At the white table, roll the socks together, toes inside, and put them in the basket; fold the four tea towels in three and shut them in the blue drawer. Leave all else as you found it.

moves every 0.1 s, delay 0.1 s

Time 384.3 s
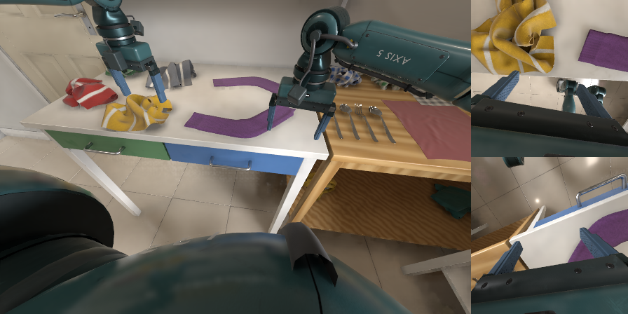C548 R535570335500600500405500531110e589524284 L434559358500600499595500468110e394498295 E518548

hold
E492499
E472495
E443491
E410485
E381481
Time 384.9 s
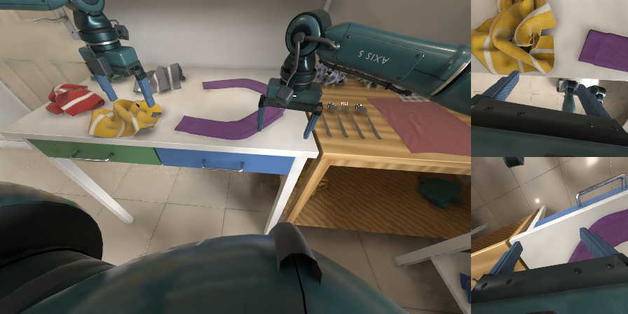C547 R525570338500600500402500522110e584524292 L422559352500600499597500477110e388498285 E513547

E358477
E344474
E340474
E346474
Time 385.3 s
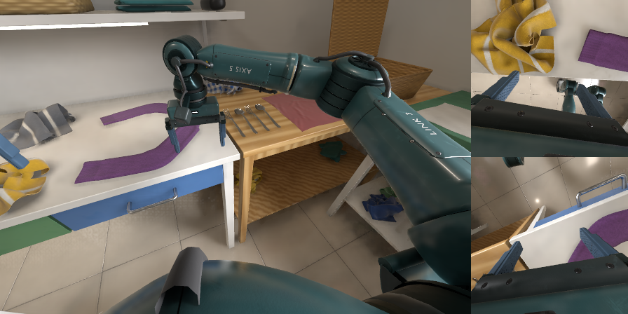C542 R464572335500600500405500468110e539526326 L369561293500600500595500531110e375500218 E482542

E361477
E386481
E417487
E452492
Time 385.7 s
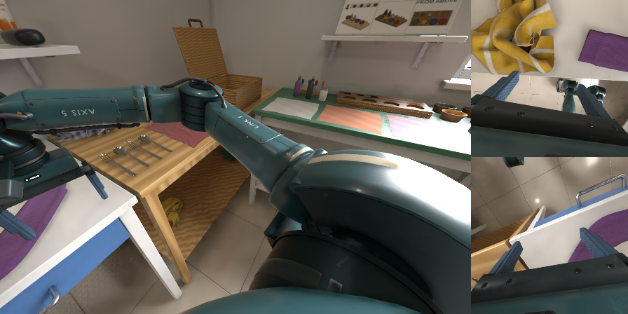C536 R409575294500600500441500419110e474529330 L355563206501600500560500580110e402502148 E447536

hold
hold
hold
hold
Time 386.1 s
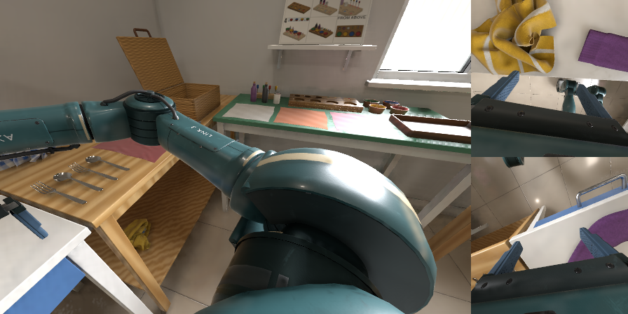C535 R399575279500600500455500411110e458529325 L360564182501600500546500589110e416503133 E437534

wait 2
E501500
E512501
E531501
E557501
E583502
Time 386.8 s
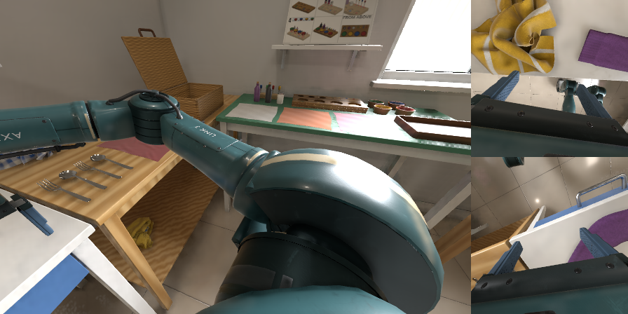C535 R401575283500600500451500413110e462529326 L358564188501600500549500587110e413503137 E439534

E609502
E631503
E650503
E665503
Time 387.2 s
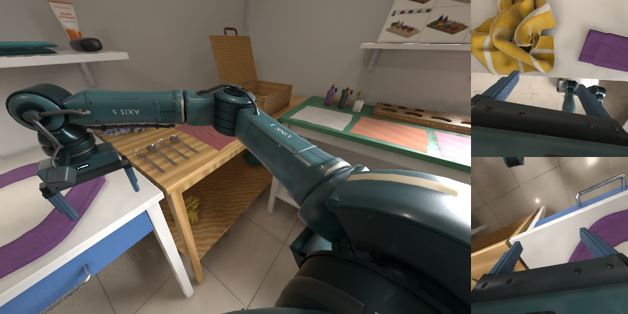C535 R431575317500600500421500439110e504529333 L355564246500600500580500560110e384503178 E463535

E675504
E681504
E681504
E676504
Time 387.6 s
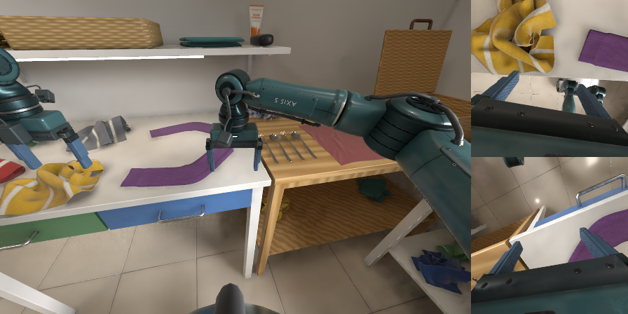C536 R507575338500600500400500506110e573529302 L404564336500600499600500493110e381502265 E504536

E666503
E651503
E632502
E610502
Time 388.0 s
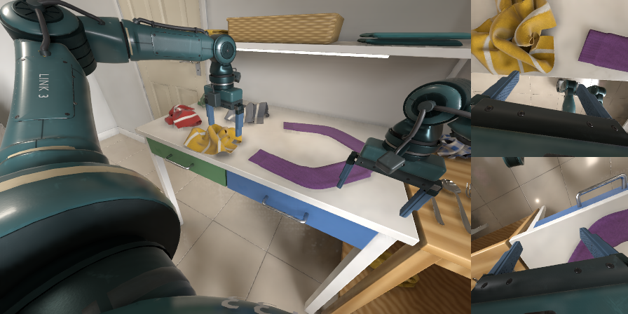C537 R579574304500600500429500571110e604528234 L500563371500600499570500429110e435502333 E545537

E585502
E557501
hold
hold
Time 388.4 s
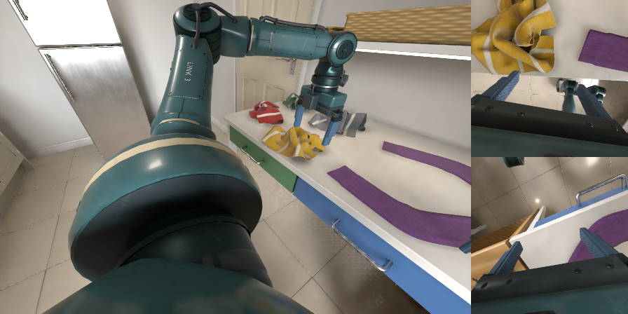C537 R603574265500600500464500593110e598528191 L557563358500600500536500407110e483502349 E569537

hold
hold
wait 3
E493498
E472489
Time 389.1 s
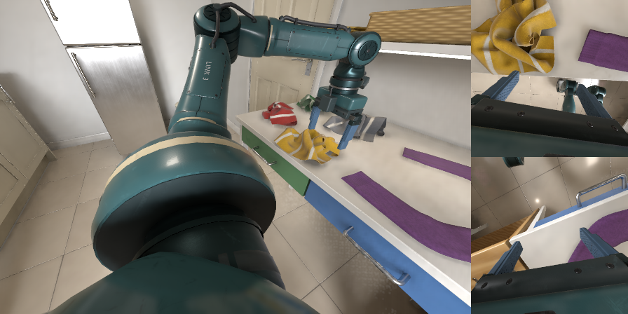C537 R605574260500600500468500595110e597528186 L563563355500600500531500405110e489502350 E572537

E440476
E406462
E381451
E369446
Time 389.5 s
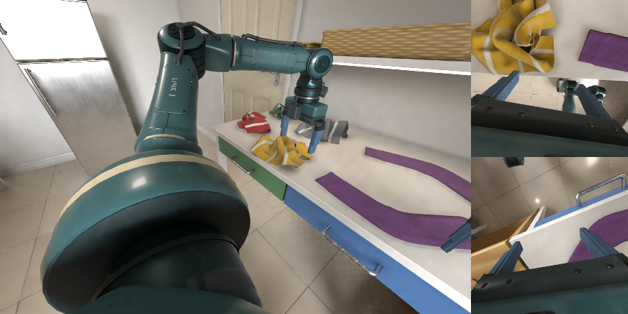C533 R596576280500600500450500587110e603530205 L537565365500600500549500413110e465504345 E560533

E374448
E395457
E430471
hold
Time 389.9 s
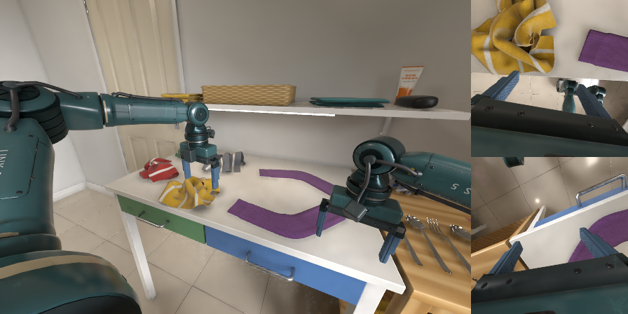C521 R556581321500600500413500550110e599536259 L462570365500600499586500449110e410509311 E530520

hold
hold
hold
hold
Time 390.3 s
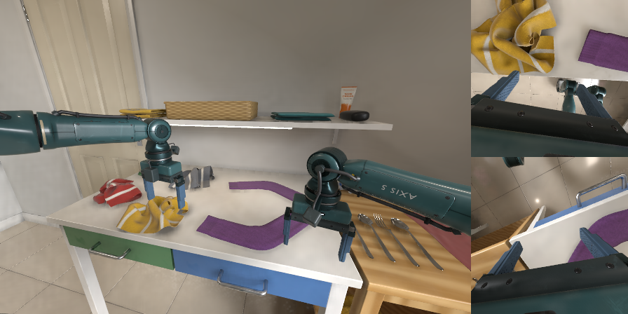C517 R543583327500600500408500539110e593537272 L444572359500600499592500461110e400510299 E523517

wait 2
R500498500 L500498500
R500494500e500494500 L500494500e500494500
R500488500e500488500 L500488500e500487500
R500483500e500482500 L500483500e500482500
R500479500e500479500 L500478500e500480500
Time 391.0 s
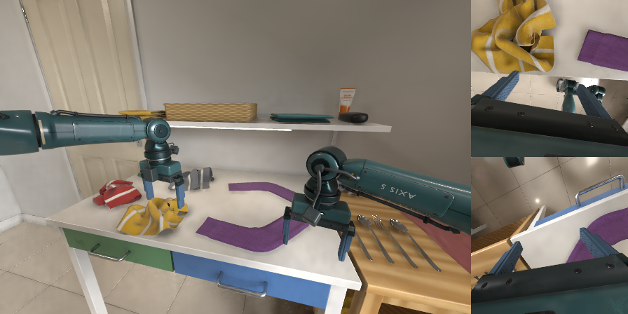C518 R543582327500600500408500539110e593537272 L444571359500600499592500461110e400510299 E523517

R500474500e499476500 L500473500e501477499
R500475500e499477500 L500475500e500478499
R500478500e500479500 L500479500e500479500
R500478500e500479500 L500480500e500479500
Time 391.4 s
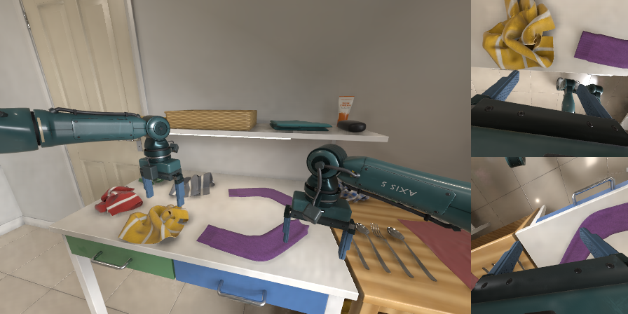C517 R543581327500600500408500539110e593536272 L444569359500600500592500461110e400510299 E523517

R500479500e500479500 L500480500e500479500
R500479500e500479500 L500478500e500479500
R500481500e500480500 L500480500e500479500
R500479500e500480500 L500479500e500479500
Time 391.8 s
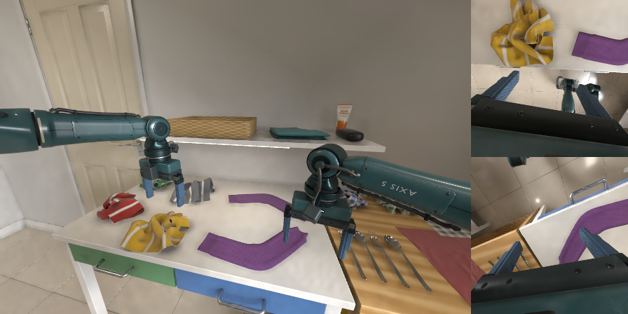C517 R543581327500600500408500539110e593536272 L444570359500600499592500461110e400510299 E523517

R500480500e500480500 L500480500e500480500
R500479500e500479500 L500479500e500480500
R500481500e500480500 L500481500e500480500
R500480500e500479500 L500480500e500479500
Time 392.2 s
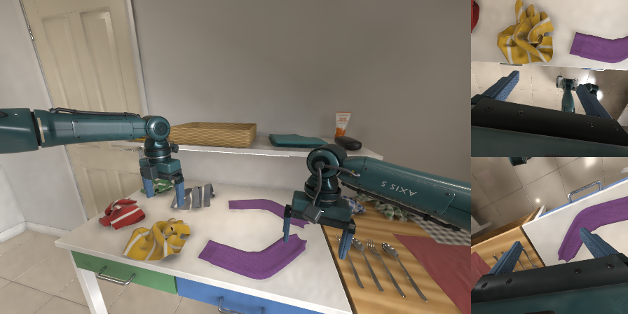C517 R543581327500600500408500539110e593536272 L444570359500600499592500461110e400510299 E523517

R500480500e500480500 L500480500e500479500
R500479500e500479500 L500479500e500479500
R500479500e500479500 L500479500e500479500
R500479500e500479500 L500479500e500479500
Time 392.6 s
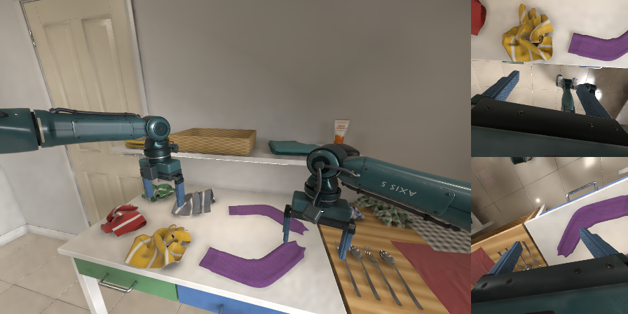C517 R543581327500600500408500539110e593536272 L444570359500600499592500461110e400510299 E523517

R500480500e500480500 L500480500e500480500
R500481500e500480500 L500481500e500480500
R500485500e501482500 L500485500e499482501
R500490500e501487500 L500490500e499486501
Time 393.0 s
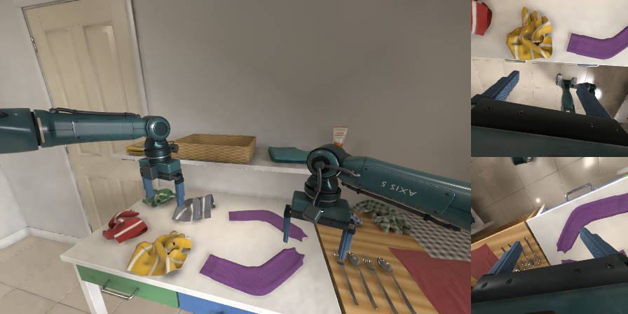C517 R543581327500600500408500539110e593536272 L444570359500600499592500461110e400510299 E523517

R500496500
hold
hold
hold
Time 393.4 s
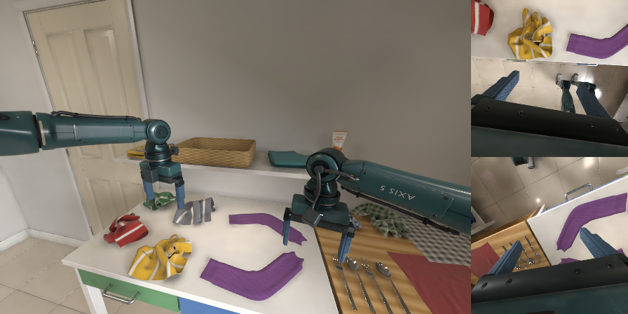C517 R543583327500600500408500539110e593537272 L444572359500600499592500461110e399510299 E523517

hold
hold
B503504503
B509510508
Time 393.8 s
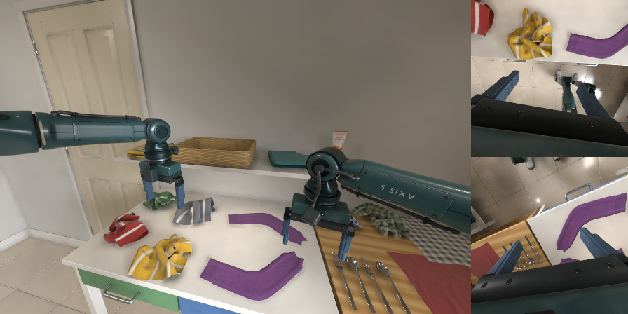C517 R543583327500600500408500539110e593537272 L444571359500600499592500461110e399510299 E523517

B516518514
B522525518
B526531522
B529534525
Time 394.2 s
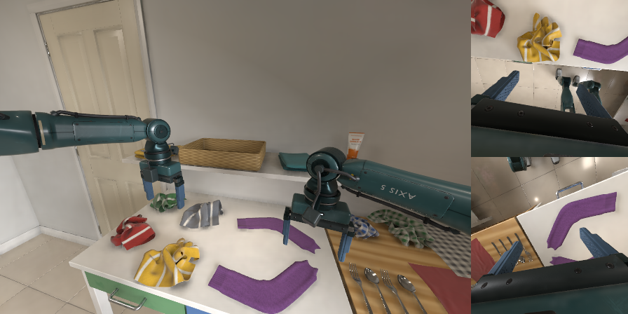C517 R543583327500600500408500539110e595537269 L444571359500600500592500461110e401510298 E523517

B530535526
L500500500 B530534526
B527532524
B523528521
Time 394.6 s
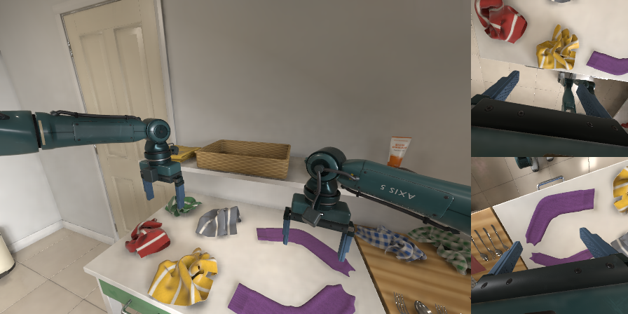C518 R543583327500600500408500539110e595537269 L444572359500600499592500461110e401510297 E523517

B519522516
B513515511
B507507506
hold
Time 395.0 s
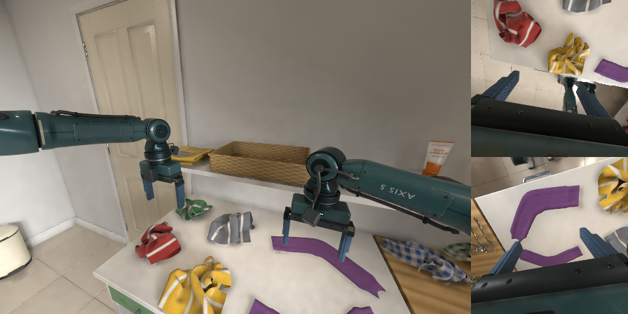C518 R543583327500600500408500539110e594537271 L444572359500600499592500461110e400510298 E523517

hold
hold
hold
hold
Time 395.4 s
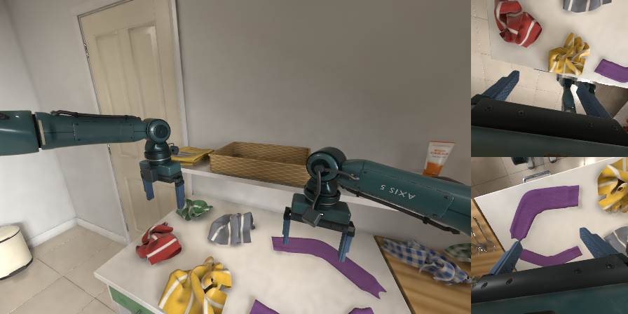C517 R543583327500600500408500539110e593537272 L444571359500600499592500461110e399510299 E523517

hold
R504501497
R509502495
R517503490
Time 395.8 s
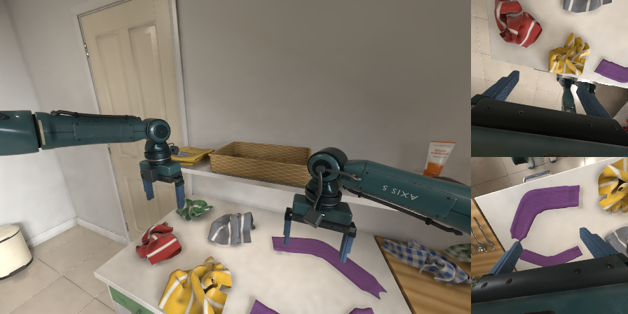C517 R544583327500600500408500539110e594537272 L444571359500600499592500461110e400510299 E523517

R524504486
R528505483
R530506482
R530506482
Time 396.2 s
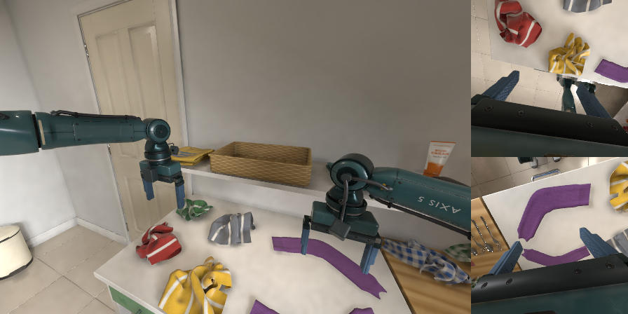C517 R554585321500600500408500539110e602538266 L444571359500600499592500461110e399510299 E523517

R530506482
R530506481
R530506481
R530506482
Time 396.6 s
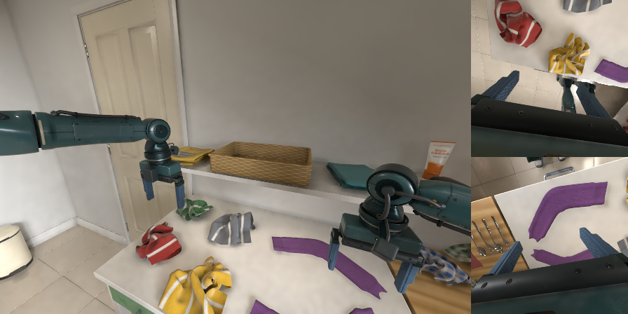C517 R567587313500600500408500539110e613541256 L444571359500600499592500461110e399510299 E523517

R531506482
R530506482
R530506482
R530506482
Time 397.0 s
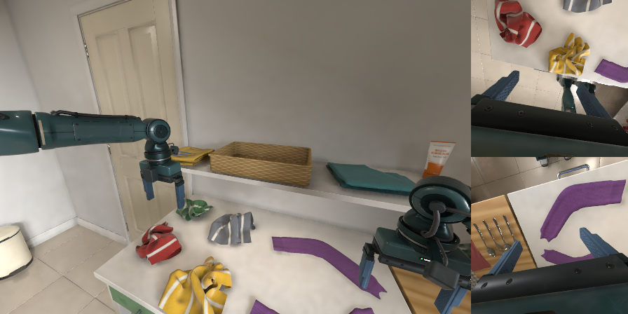C517 R580590306500600500408500539110e620543244 L444571359500600499592500461110e399510299 E523517

R530506482
R531506481e511500471
R530505482
R529505483
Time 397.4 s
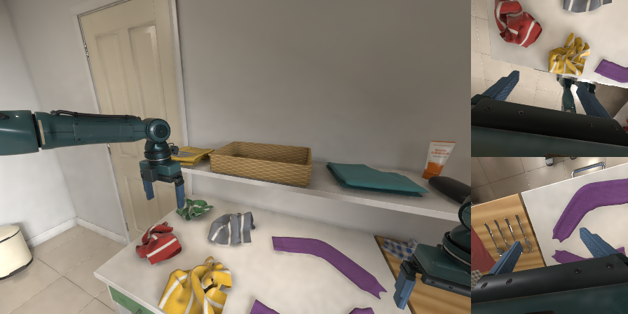C517 R593592298500600500408500539110e626544232 L444571359500600499592500461110e399510299 E523517

R526505484
R520504488
R512502493
R506501497
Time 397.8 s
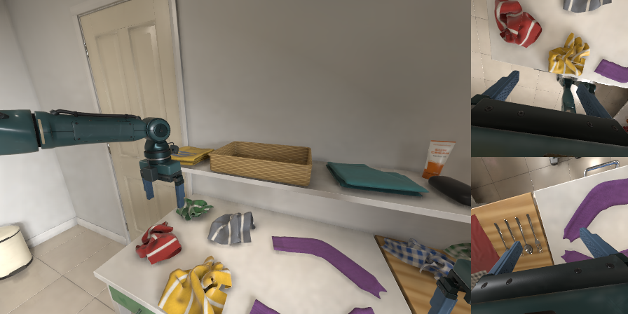C517 R602594292500600500408500539110e629545222 L444571359500600499592500461110e399510299 E523517

hold
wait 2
E492509
E471532
E444563
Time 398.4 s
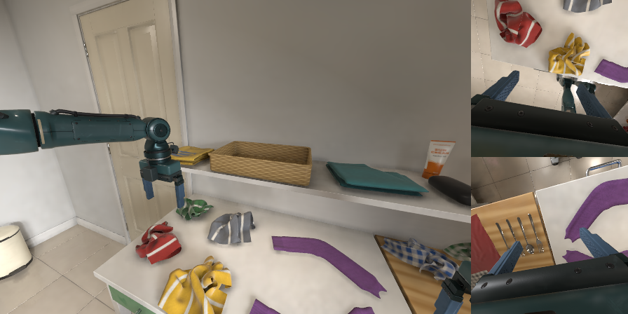C518 R603594292500600500408500538110e629545222 L444571359500600499592500461110e399510298 E523517

E423587
E420591
E437571
hold
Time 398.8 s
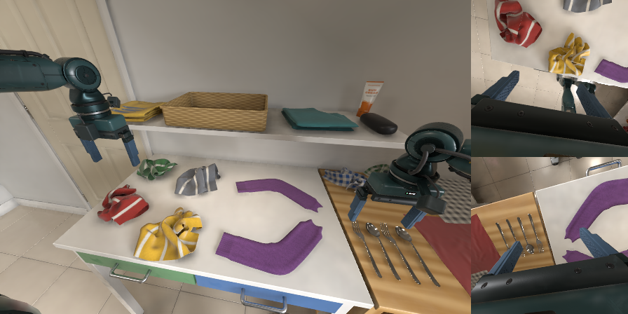C535 R581586319500600500401500512110e625538258 L410563341500600499599500487110e383502271 E507535

hold
hold
hold
hold
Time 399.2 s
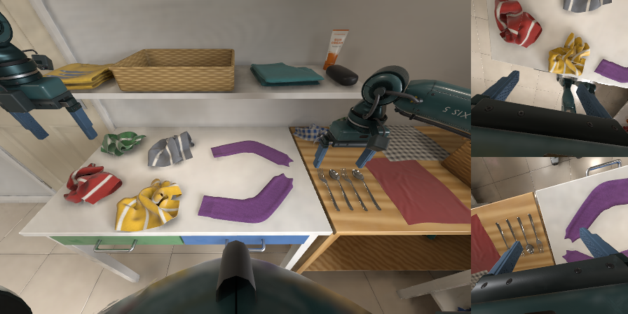C543 R569583331500600500400500499110e620534276 L396560330500600499600500500110e378499258 E500543

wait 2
R499503503501501500497
R497507508502503499490
R495513516504506498500
R493517523507509498491
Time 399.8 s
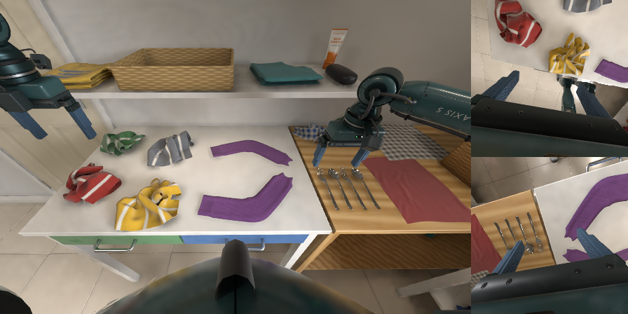C543 R567585333501600502400501502100e619535277 L396560330500600499600500500110e378499257 E500543

R491520526508510498500
R491521527508510498491
R491522528508511497500
R491522528508511497491
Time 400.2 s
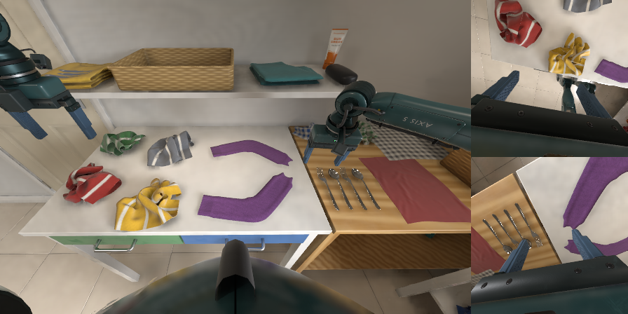C543 R564593344505599512402503517083e615537283 L396560330500600499600500500110e378499257 E500543

R490522528508511498500
R491522528509510498491
R491522528509510497500
R491521528509511497491
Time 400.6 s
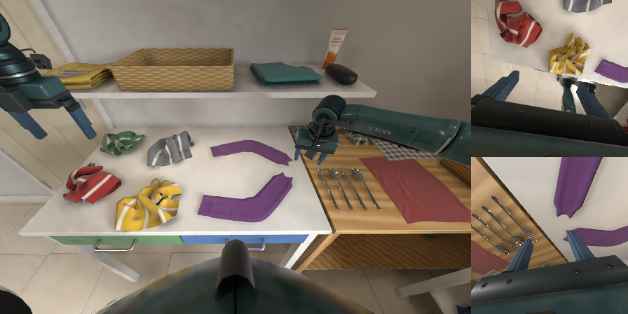C543 R560603356511597522406504533065e608541290 L396560330500600499600500500110e378499257 E500543

R490522528508511498500
R491521528508510498492
R491521528508510497500
R491521528508510497496
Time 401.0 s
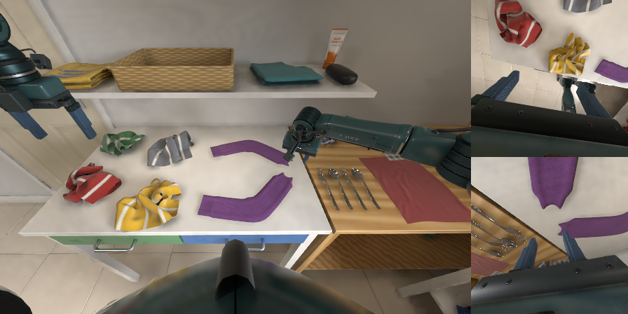C543 R556612367519593531412502547049e599546297 L396560330500600499600500500110e378499257 E500543

R492523528507508498500
R495523528505506499500
R497523528
R497522528
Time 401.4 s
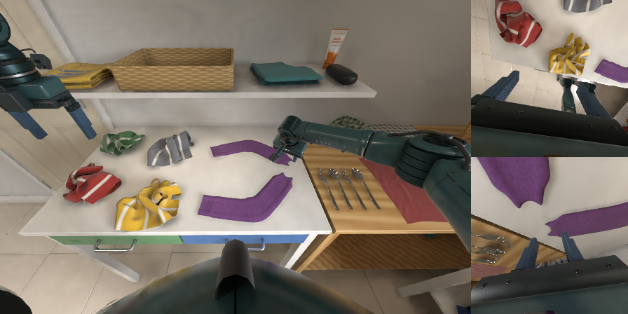C543 R553621379525590536418500557045e587552302 L396560330500600499600500500110e378499257 E500543

R498522527
R498521525
R499515520
R499509512
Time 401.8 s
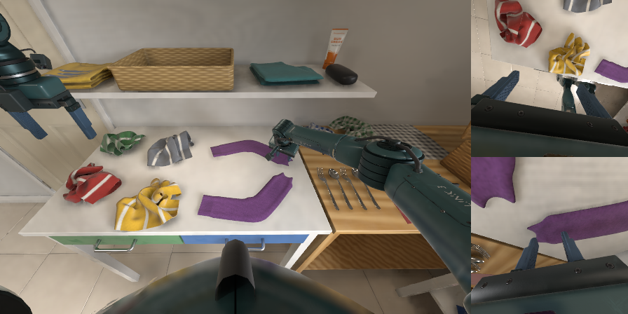C543 R552631390525590536418500557045e572558306 L396560330500600499600500500110e378499257 E500543

R500504506
hold
hold
hold
hold
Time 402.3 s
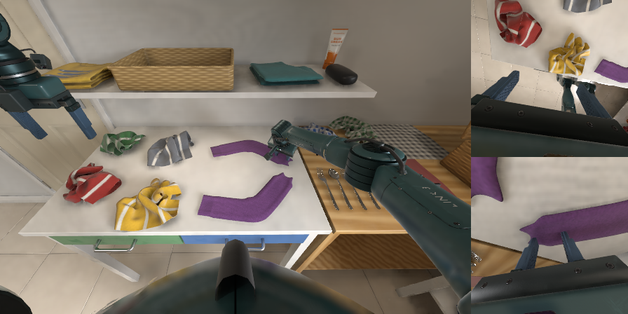C543 R552632392525590536418500557045e567560307 L396560330500600499600500500110e378499257 E500543

R500501500
R500502500
R499504500
R499505501
R499506501
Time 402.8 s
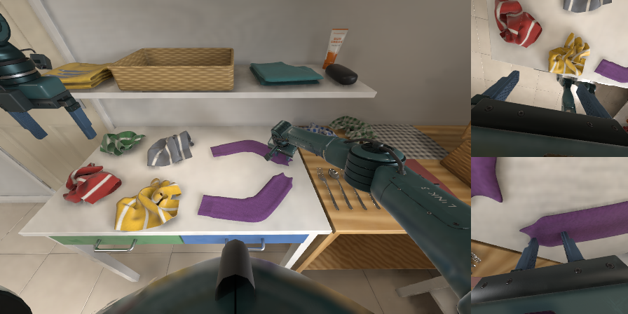C543 R552633392525590536418500557045e566560307 L396560330500600499600500500110e378499257 E500543

R500506500
R500500499
hold
hold
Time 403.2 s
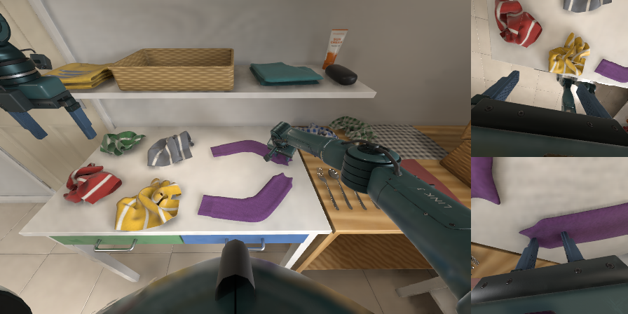C543 R551634393525590536418500557045e565561307 L396560330500600500600500500110e378499258 E500543

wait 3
R501501500
R501502500
hold
R501503500
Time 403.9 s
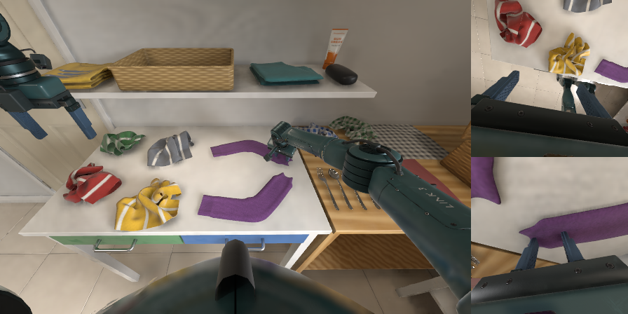C543 R552634393525590536418500557045e565561307 L396560330500600500600500500110e378499258 E500543

hold
R501504499500500499500
R501504500500500499493
hold
hold
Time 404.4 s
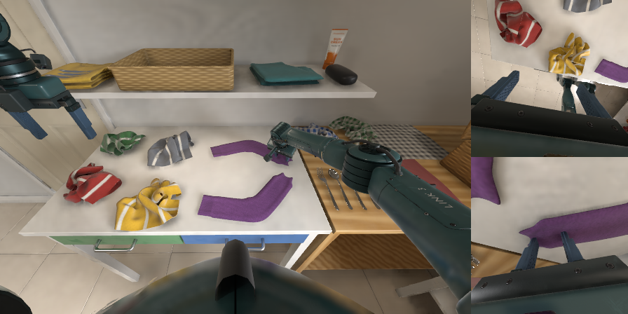C543 R552634393525590537418500557040e565561307 L396560330500600500600500500110e378499258 E500543

hold
R501504499499500500494
hold
hold
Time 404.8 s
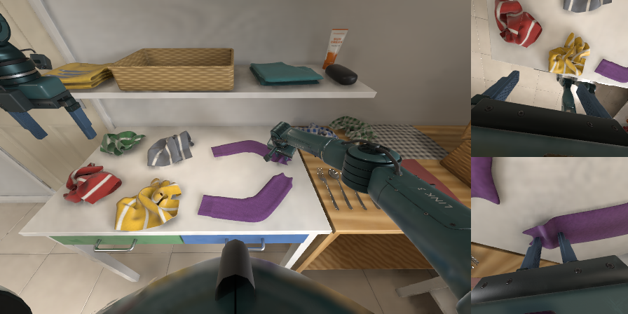C543 R552634393525590537418500557032e565561307 L396560330500600500600500500110e378499258 E500543

hold
R501503499500500500495
hold
R501504499
hold
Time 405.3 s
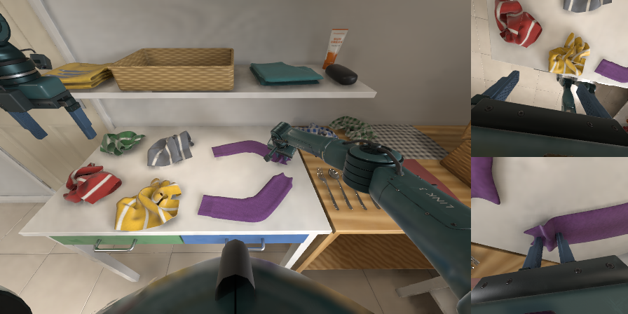C543 R552634393525590537418499557027e566561307 L396560330500600500600500500110e378499258 E500543

R501504499499500500493
hold
hold
hold
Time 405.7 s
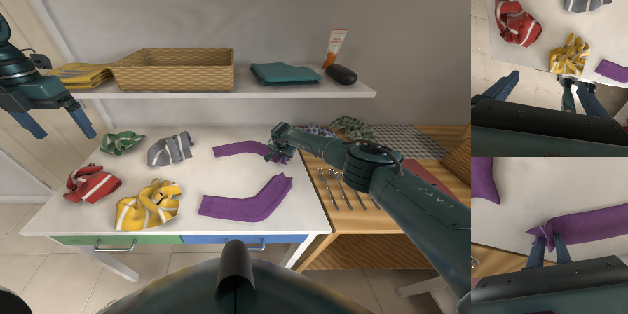C543 R552634393524590537417499556021e566561307 L396560330500600500600500500110e378499258 E500543

R500504499499500499495
hold
hold
hold
